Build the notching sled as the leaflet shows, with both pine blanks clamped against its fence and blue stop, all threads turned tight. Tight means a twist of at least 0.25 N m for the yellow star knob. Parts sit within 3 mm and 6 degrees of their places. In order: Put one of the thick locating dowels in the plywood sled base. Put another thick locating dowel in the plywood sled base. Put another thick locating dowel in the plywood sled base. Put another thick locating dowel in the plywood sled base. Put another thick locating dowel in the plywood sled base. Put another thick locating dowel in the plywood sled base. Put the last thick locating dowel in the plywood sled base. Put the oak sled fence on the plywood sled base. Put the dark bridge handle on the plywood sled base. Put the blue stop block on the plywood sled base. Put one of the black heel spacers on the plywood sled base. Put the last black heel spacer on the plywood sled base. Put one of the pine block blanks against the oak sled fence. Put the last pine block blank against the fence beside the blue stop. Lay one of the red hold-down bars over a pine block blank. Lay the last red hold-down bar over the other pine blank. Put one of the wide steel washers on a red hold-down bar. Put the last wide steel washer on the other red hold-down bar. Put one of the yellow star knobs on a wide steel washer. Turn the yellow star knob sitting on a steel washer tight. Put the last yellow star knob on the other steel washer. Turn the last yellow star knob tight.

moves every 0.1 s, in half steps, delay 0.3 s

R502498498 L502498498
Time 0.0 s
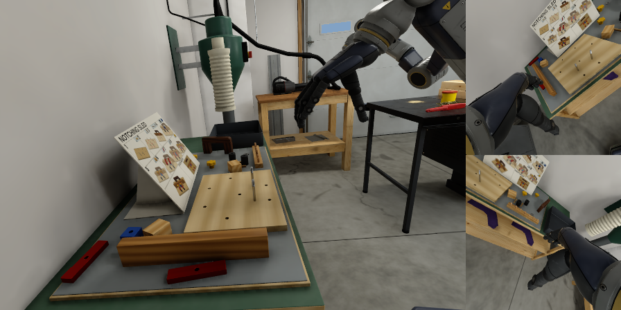C520 R608526532500600500402500518096t515488623i521606624m504606625r487607622l472604602e674521484 L543528371500600500598500482096t515512623i521394624m504394625r487393622l472396602e621531364

hold
L498490502504502502500
L490476508508502506500e486494498
L482460512512502510500e474492494
R502498496 L478444518516506514500e466488494
L474430522518508516500e456484492
L472416524520508518500e448480485
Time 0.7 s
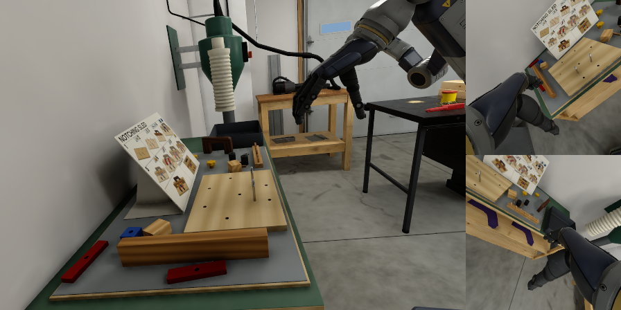C520 R608526532500600500402500518096t515488623i521606624m504606625r487607622l472604602e674521484 L541525373498600503598502481096t515512623i521394624m504394625r487393622l472396602e620531364

L472404522520510522500e442476477
L476394520520512524500e436474469
L484388518520514524500e432470461
L490390514516518524500e430466449
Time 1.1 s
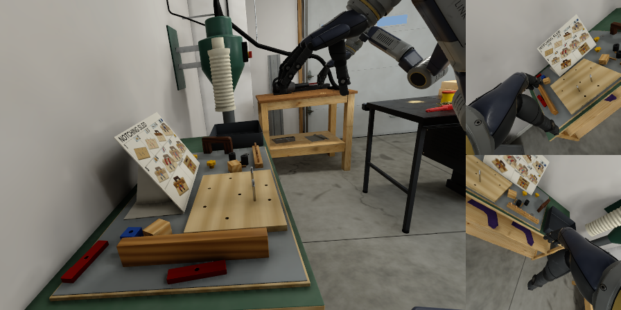C520 R608526532500600500402500518096t515488623i521606624m504606625r487607622l472604602e674521484 L535510379487598516596517477096t515512623i521394624m504394625r487393622l472396602e610527362

L498398510510520524500e433462437
L506410506506518522500e435460427
L514426502500518516500e439458419
L518448496494518512500e447454409
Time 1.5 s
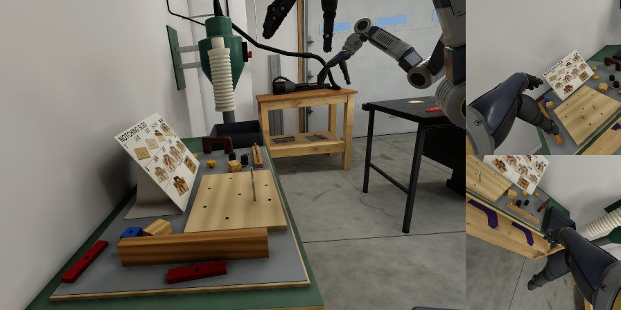C520 R608526532500600500402500518096t515488623i521606624m504606625r487607622l472604602e674521484 L529483384470590532586540469096t515512623i521394624m504394625r487393622l472396602e591518349

L518470490488516506500e457452402
L518492484484514498500e467450398
L516514476482510492500e479450398
L514530468480506488500e489452398
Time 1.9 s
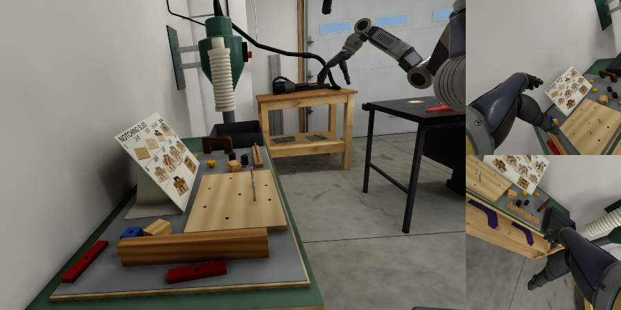C520 R608526532500600500402500518096t515488623i521606624m504606625r487607622l472604602e674521484 L531469385464587534577548458096t515512623i521394624m504394625r487393622l472396602e581510335

L512542460480502484500e499454402
L510550452480498480500e507456410
L509554446480496478500e513456420
L509552444482494476500e517460430
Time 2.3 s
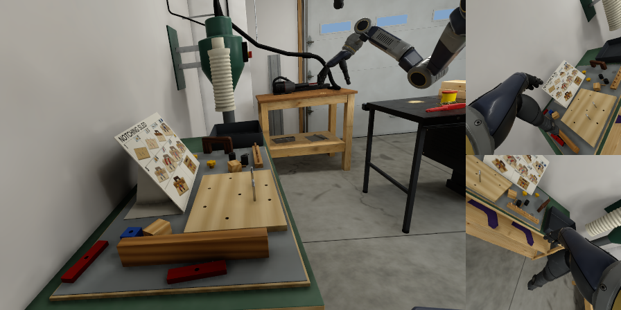C520 R608526532500600500402500518096t515488623i521606624m504606625r487607622l472604602e674521484 L535472380471593523575537446096t515512623i521394624m504394625r487393622l472396602e576499312

L511546448486492478500e519464440
L510540452490492480500e521472446
L508532458492492484500e516476462
L506522470494494488500e512486474
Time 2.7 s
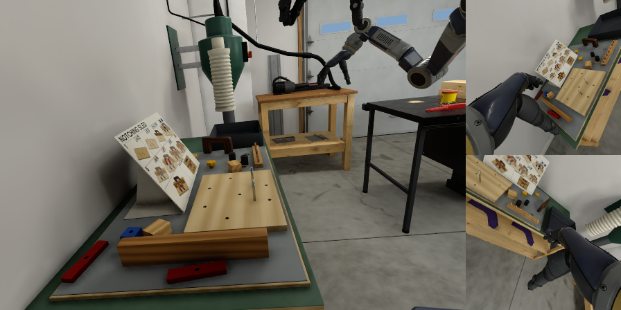C520 R608526532500600500402500518096t515488623i521606624m504606625r487607622l472604602e674521484 L537485367489599506582513445096t515512623i521394624m504394625r487393622l472396602e580488290

L506514482496496494500e506490488
L504504492498498498500
hold
L502498498
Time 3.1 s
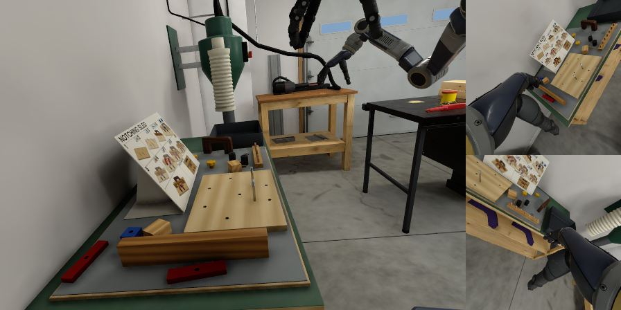C520 R608526532500600500402500518096t515488623i521606624m504606625r487607622l472604602e674521484 L539492360499600501586501449096t515512623i521394624m504394625r487393622l472396602e583484284

hold
hold
hold
L504498496
hold
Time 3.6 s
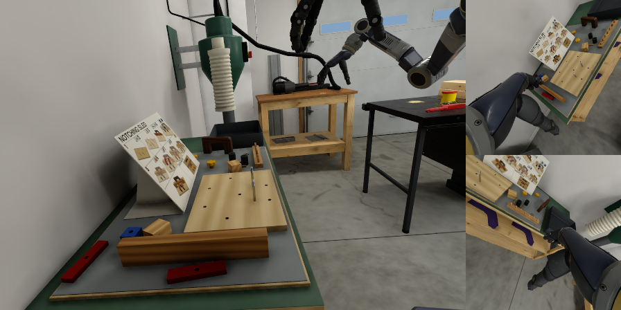C520 R608526532500600500402500518096t515488623i521606624m504606625r487607622l472604602e674521484 L539492359500600500586500449096t515512623i521394624m504394625r487393622l472396602e583484283

L504498496
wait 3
B503500499
B509499496
B517498493
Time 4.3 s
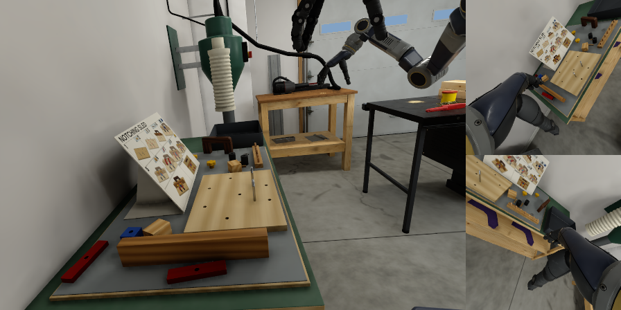C520 R608526532500600500402500518096t515488623i521606624m504606625r487607622l472604602e674521484 L540492359500600500586500449096t515512623i521394624m504394625r487393622l472396602e583484283

B525497490
B532497487
B538496484
B543495482
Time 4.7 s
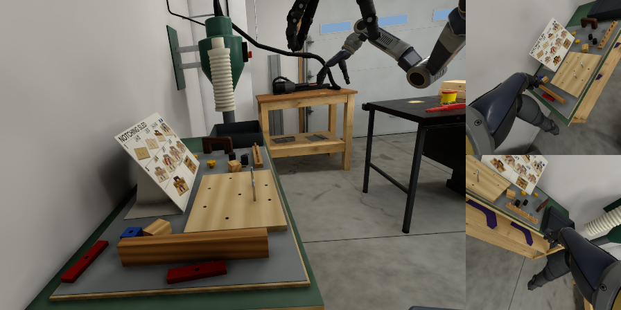C520 R607526533500600500402500519096t515488623i521606624m504606625r487607622l472604602e671521485 L537492361500600500586500448096t515512623i521394624m504394625r487393622l472396602e578484285

B547495480
B551495479
B553494478
B553494478
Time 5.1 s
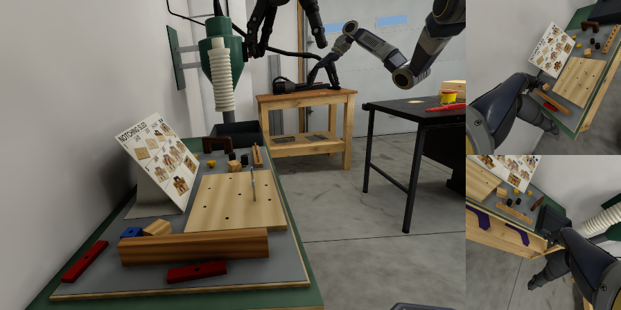C520 R598526541500600500403500524096t515488623i521606624m504606625r487607622l472604602e661521490 L520492373500600500583500444096t515512623i521394624m504394625r487393622l472396602e559484295

B553494478
B552494478
B550495479
B546495481
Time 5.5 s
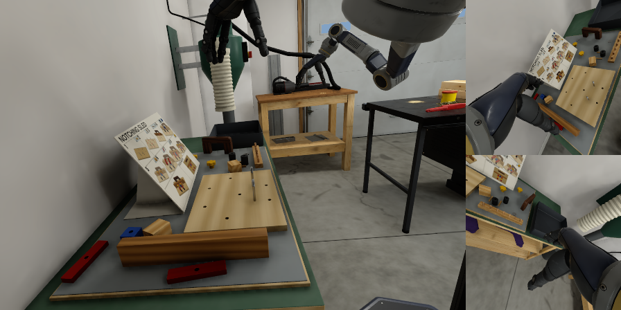C520 R587526553500600500405500531096t515488623i521606624m504606625r487607622l472604602e647521498 L498492391500600500579500439096t515512623i521394624m504394625r487393622l472396602e531484310

B541496483
B536496485
B530497487
B523498490
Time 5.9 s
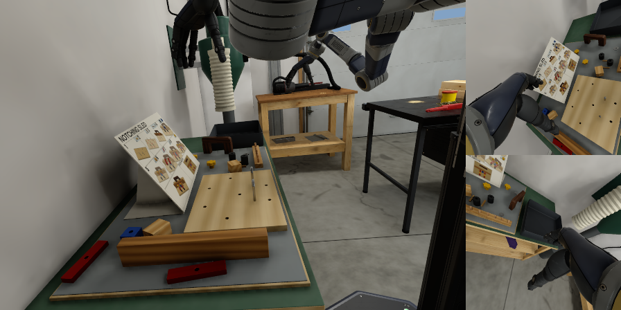C520 R578526566500600500407500537096t515488623i521606624m504606625r487607622l472604602e634521506 L478492409500600500575500434096t515512623i521394624m504394625r487393622l472396602e506484326

B515499494
B508499497
hold
hold
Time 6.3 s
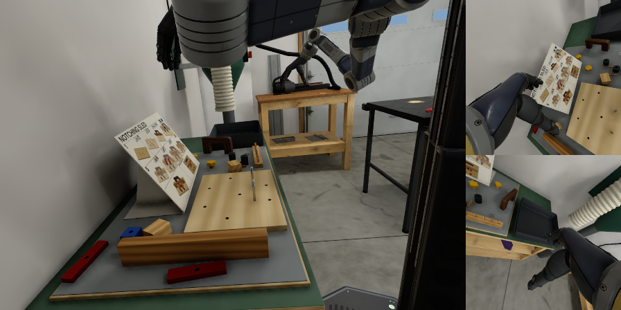C520 R573527574500600500409500540096t515488623i521606624m504606625r487607622l472604602e626521511 L466492421500600500572500431096t515512623i521394624m504394625r487393622l472396602e491484337

hold
hold
hold
hold
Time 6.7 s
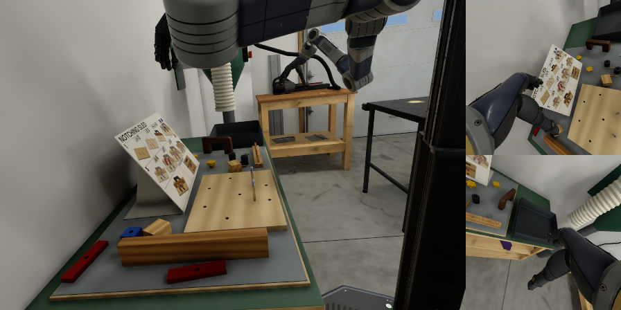C520 R572526574500600500409500541096t515488623i521606624m504606625r487607622l472604602e625521512 L465492422500600500572500430096t515512623i521394624m504394625r487393622l472396602e489484338

R502508498e500510500 L502508496e500510500
R504520496e500524500 L504522496e500524500
R504534496e498536500 L504536496e500536500
R502546498e498544498 L502546496e500546500
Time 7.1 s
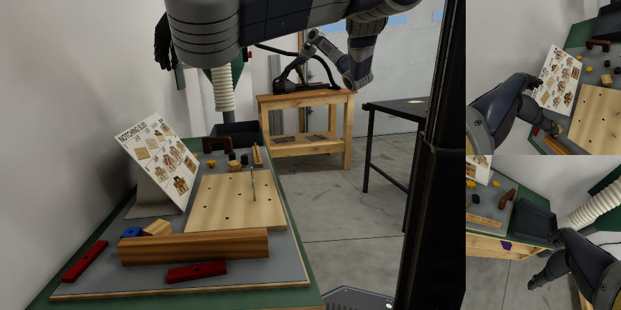C520 R572526574500600500409500541096t515488623i521606624m504606625r487607622l472604602e625521512 L465492423500600500572500430096t515512623i521394624m504394625r487393622l472396602e489484339

R500552498e498548496 L500552498e502550500
R500544498e498544498 L500546498e500546500
R500536496e500538502 L502538496e500540502
R502536496e500538502 L502538496e500540502
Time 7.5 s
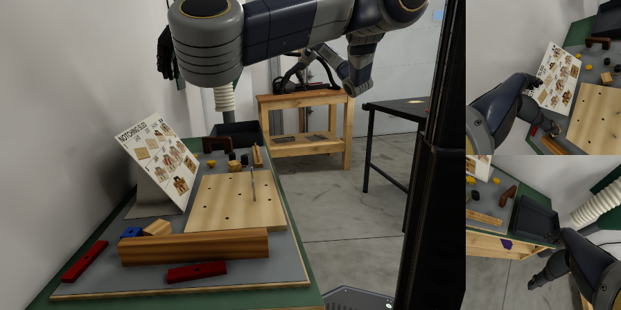C520 R572534574500600500409500541096t515488623i521606624m504606625r487607622l472604602e625529512 L465500422500600500572500430096t515512623i521394624m504394625r487393622l472396602e489492338

R504538498e498540500 L502538496e500540502
R502536498e498538502 L502536498e500538502
R500536498e500538502 L502536498e500538502
R500534498e500536504 L502534498e498536502
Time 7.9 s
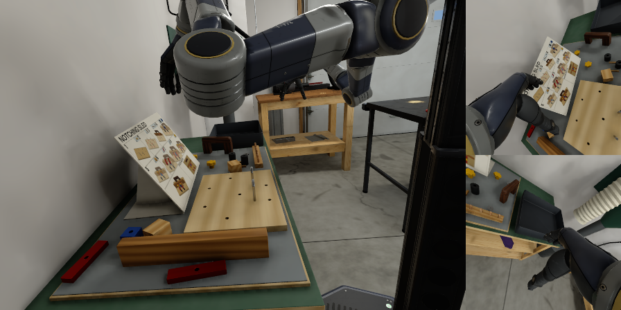C520 R572544574500600500409500541096t515488623i521606624m504606625r487607622l472604602e625538512 L465510423500600500572500430096t515512623i521394624m504394625r487393622l472396602e489501338

R502522498e500530506 L502524496e498528502
R502508496e500516506
hold
hold
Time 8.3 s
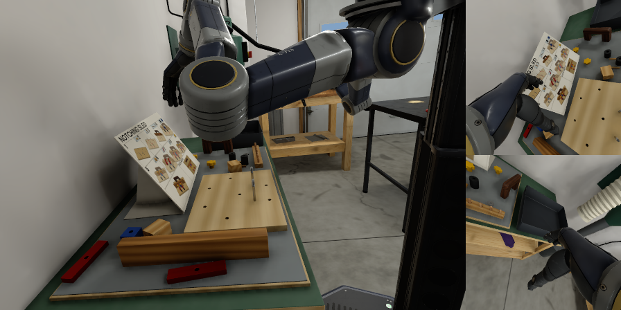C520 R572553574500600500409500541096t515488623i521606624m504606625r487607622l472604602e625547512 L465519423500600500572500430096t515512623i521394624m504394625r487393622l472396602e489510338

hold
L500502498
hold
Rr500499500
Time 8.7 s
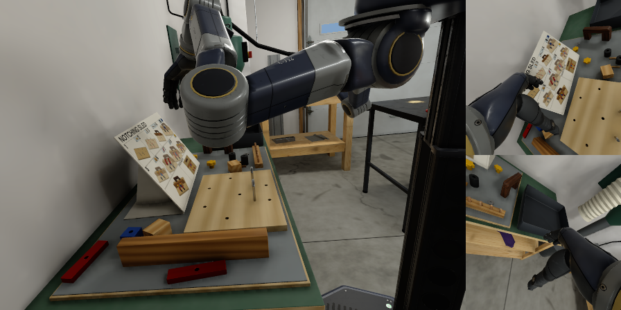C520 R572554574500600500409500541096t515488623i521606624m504606625r487607622l472604602e625549512 L465520422500600500572500430096t515512623i521394624m504394625r487393622l472396602e489511339

Ri501500500m501500500r500480501l501492504
Ri502500500m502500500r501448487l503463506
Ri502500500r502437457l507439486
Rr502458447l506447460
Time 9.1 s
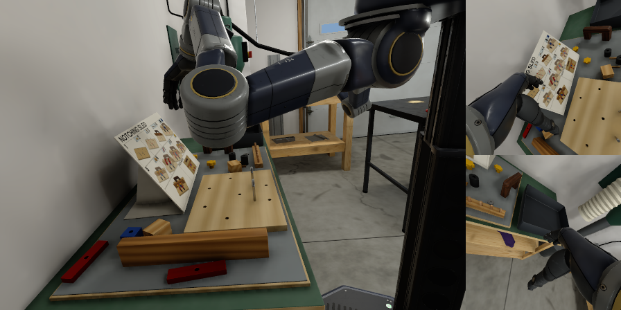C520 R572554574500600500409500541096t515488623i521606624m504606625r487606622l472604602e625549512 L465520423500600500572500430096t515512623i521394624m504394625r487393622l472396602e489512339

Rr502486461l505473456
Rr501499487l501496474
Rr500500498l500500491
R500498496t500504501i500493501m500496500r500500497l500501495
